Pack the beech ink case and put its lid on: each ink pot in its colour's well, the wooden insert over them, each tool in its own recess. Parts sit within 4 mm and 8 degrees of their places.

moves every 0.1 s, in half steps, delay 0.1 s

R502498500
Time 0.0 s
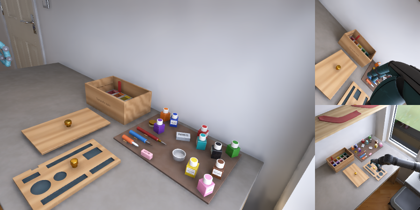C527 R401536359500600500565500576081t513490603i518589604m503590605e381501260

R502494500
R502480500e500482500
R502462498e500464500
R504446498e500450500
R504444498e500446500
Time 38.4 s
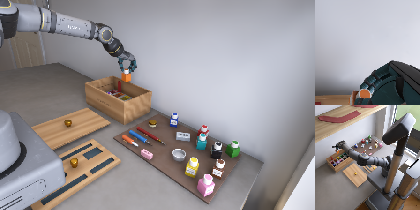C527 R467568472488592538595500531016t513524605i518552606m503555605e399513384

R439516537
R459512523500498500500
hold
hold
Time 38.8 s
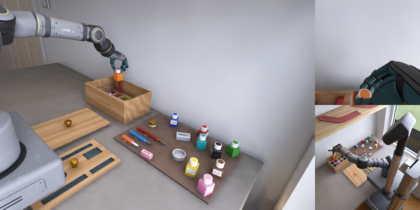C527 R457570478487592538595500533016t513524605i518552606m503555605e396517385

hold
R500500500
hold
R502502500
R502514502498496502500
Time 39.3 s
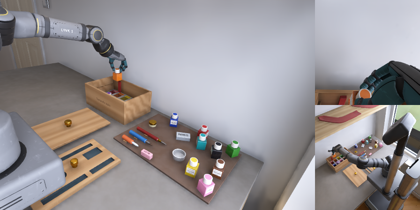C527 R457570478487591538594500533016t513524605i518552606m503555605e395518385

R504534502494494501500
R504558502e519512510
R504574502e517518510
R502578500
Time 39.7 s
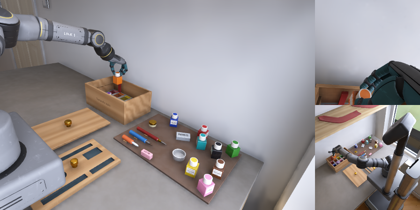C527 R457576479486592536594501535016t513524605i518552606m503555605e397519386

R502574498
R500558498
R500540498
R500522498
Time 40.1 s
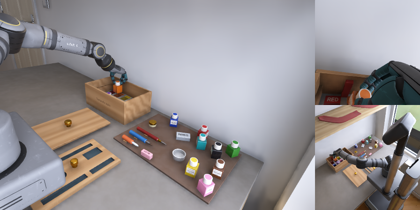C527 R457587479486592535594501535016t513524605i518552606m503555605e399523387

R502510498
hold
hold
hold
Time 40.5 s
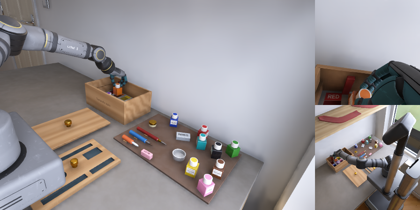C527 R457590479486592535594501535016t513524605i518552606m503555605e399524388

R500502500498500498500
R500506500496502496500
R500514500t501514496e502510502
R500520498e504506502
R502526498
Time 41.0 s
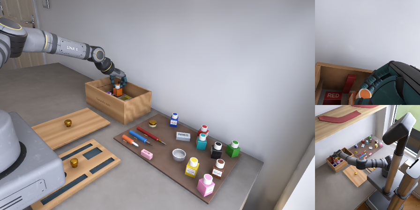C527 R457591479487593534594500535016t512524605i518552606m503555605e398526388

R502528498
R500530498
R500528500
hold
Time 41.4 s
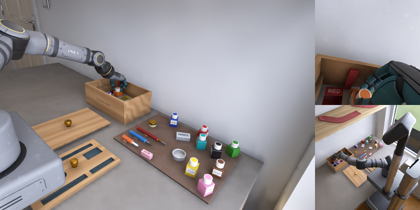C527 R457596479488593534594500535016t512524605i518552606m503555605e399527388

R502510498
hold
hold
hold
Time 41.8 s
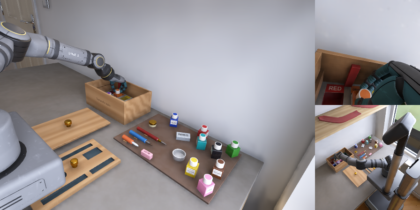C527 R457598479488593534594500535016t512524605i518552606m503555605e400529388

hold
Rt500507498i500496499m500497499
Rt499500500i500499500m500499500
Rt500499500i500501500m500501500
Rt500499500i500502500m500502500
Rt500498500i500502500m500503500
Rt500498500i500503500m500503500
Rt500495500i500508500m500505500
Rt501496500i500506500m500503500
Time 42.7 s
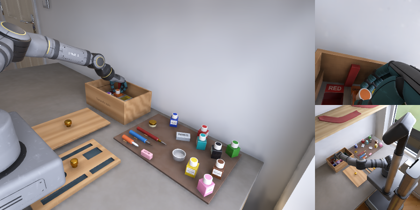C527 R457598479488593534594500534023t512521605i518555606m503558605e400529388

hold
hold
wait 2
R500484500
R500454500
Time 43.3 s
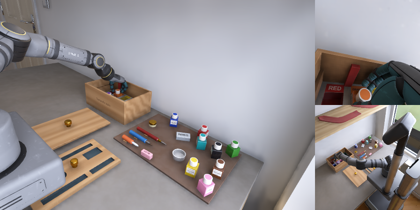C527 R457598479488593534594500534031t513518605i518561606m503561605e400529388

R507424495
R520402486
R544406469498506500500
R574430448496516500500
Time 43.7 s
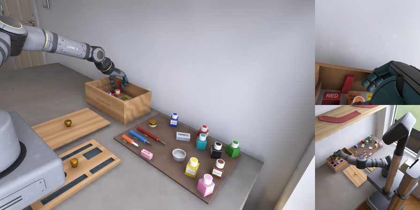C527 R458588478488593534594500535031t513518605i518561606m503561605e399523387

R601458429492524499500
R616480419490530499500
R625492414490532499500
R627498412490532499500
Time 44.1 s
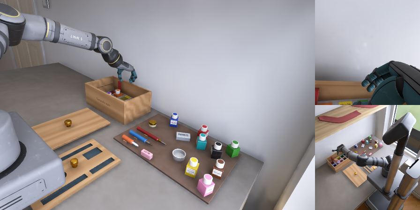C527 R471580469492594532597500525031t513518605i518561606m503561605e401517386

R627500412492532499500
R627502410492530499500
R627504410492530501500
R627504410490530499500
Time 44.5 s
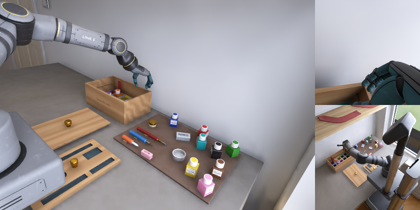C527 R490580455497596529600501508031t513518605i518561606m503561605e407517388

R625506414490534499500
R618510417488540499500e572524506
R610516424490536499500e576524505
R599522431492524499500
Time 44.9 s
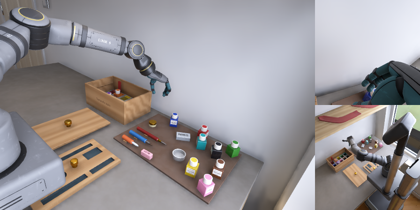C527 R510581441502597524599501490031t513518605i518561606m503561605e418519389

R581534443
R557548458
R537548474
R518536486
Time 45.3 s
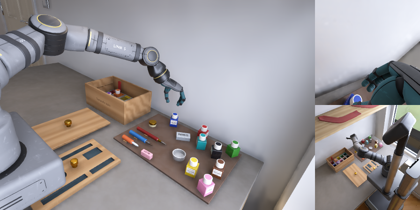C527 R523586431504598520598500479031t513518605i518561606m503561605e428522389

hold
hold
hold
hold
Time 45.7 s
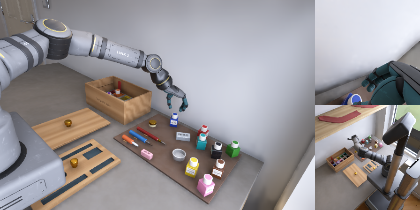C527 R526590429504598520598500479031t513518605i518561606m503561605e430524389

hold
R502514500502504500500t500498500i500502500m500502500
R502530502502508500500e508516501
R502544502e512522501
R502544502e514516500
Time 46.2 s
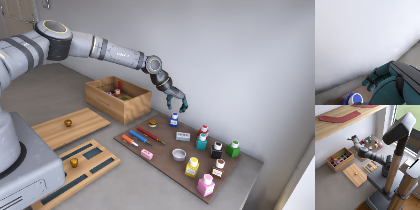C527 R526592429505598520597500477033t513516605i518562606m503562606e430526389

R502532500e508512499
Re504510500
hold
hold
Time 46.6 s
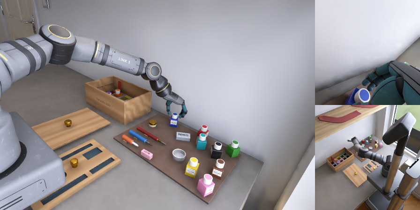C527 R526598430505598520597500476034t513516605i518563606m503563606e432528389

hold
hold
Rt500504500i499495500m500497500
R500500498t500506500i499493500m500494500
Rt500506500i500492500
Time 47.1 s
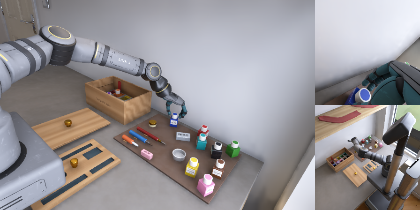C527 R526598430505598520597500476031t513517605i518560606m503561606e431528389

Rt500506500i500492500m500494500
Rt500505500i500492500m500494500
Rt500505500i500494499m500494500
Rt500502499m500499499
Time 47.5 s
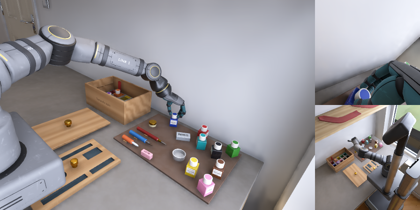C527 R526598430505598521597500476019t513522605i518553607m503555606e431528389

Rt500507498i500493498m500498499
Rt501513496i499491497m501497498
Rt501516495i499489496m501496498
R502494500
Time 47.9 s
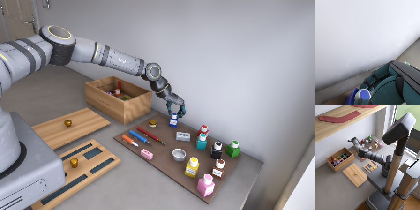C527 R526598430505598520597500476017t513523605i518551606m503554605e431528389

R502470500t501513497i499490497
R500438500t502511498i500492498m500496499
R494406501
R485388504t502511497
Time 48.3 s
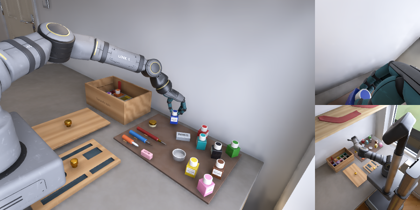C527 R526593430505598521597500476017t512523605i518551606m504554605e431527389

R462388518t502513497i499491497
R440402529500496500500t502514496i499490496m500495498
R425426536500482500500t502515495i499489496
R421446537500468500500
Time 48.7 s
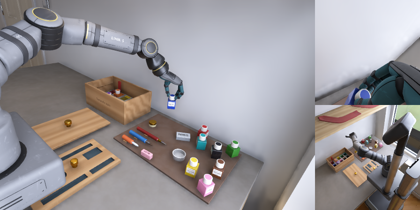C527 R520576433505598521597500477016t513523605i519550606m503554605e425518388

R413464542500456500500
R402474547500450500500
R389480556500450500500
R378484560500450502500
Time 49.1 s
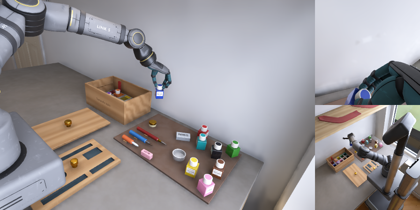C527 R505570440501598522600500500016t513524604i519550606m503554605e416510386

R372486566498450502500e453454470
R368488565500450500500
R368488565500452500500
R365486567500452500500
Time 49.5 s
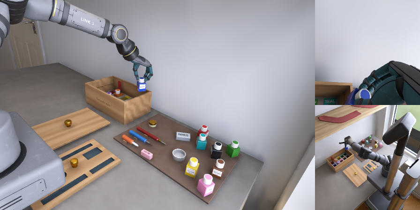C527 R485568451495598521596500526016t513524604i519550606m503554605e408502382

R367486567500452500500t503515496i498490496
R370488565500450500500
R378488560500450502500
R389490556500448502500
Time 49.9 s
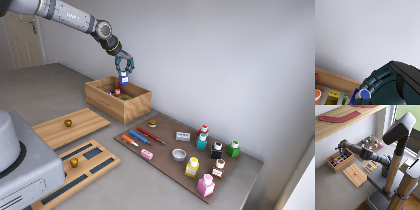C527 R467567460491598519588499548016t513524604i518551606m503554605e403499378

R408492546500450502500
R423496539500454500500e510494497
R429500536502466500500e498506502
R429504536e481518506
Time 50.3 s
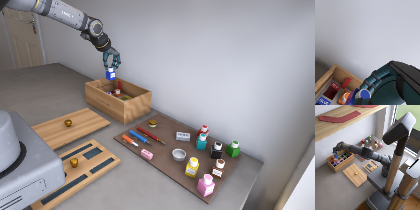C527 R449566469486598514570500572016t513524604i518551606m503554605e403497377

R438516529e477524509
R451526522e479526512
R472526513e487520509
Re493512505
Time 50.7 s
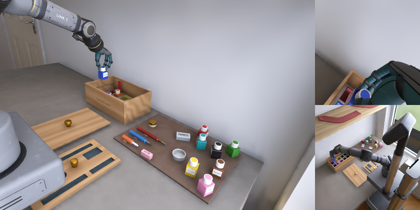C527 R440569474485598514565499576016t513524604i518551606m503554605e400500378

hold
hold
hold
R500516500496506498500
R500536502495510495500
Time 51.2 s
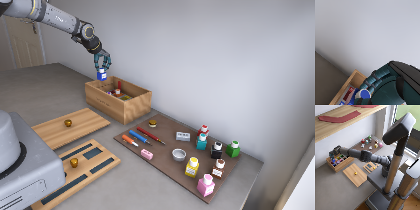C527 R439570475484598514565499576016t513524604i518551606m503554605e399501379

R500560502
R500574502
R502578500
R502574498
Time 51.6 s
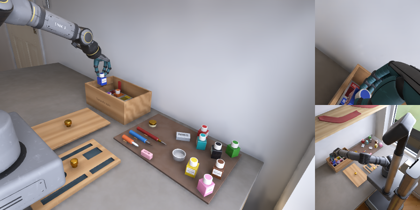C527 R438578475487598513568500573016t513524604i518551606m503554605e397507381

R502558498
R502542498
R502522498
hold
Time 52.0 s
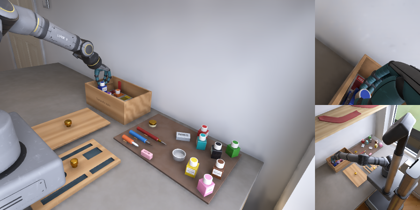C527 R438588475487598512569500573016t513524604i518551606m503554605e398511383

hold
hold
hold
R500504498
R500508498
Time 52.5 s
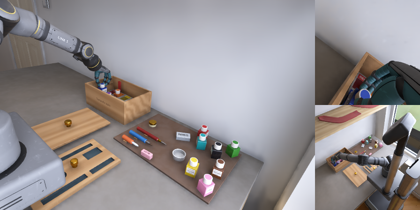C527 R438590475487598513569500573016t513524604i518551606m503554605e398512384

R500516498
R502520498
R502524498
R502528498
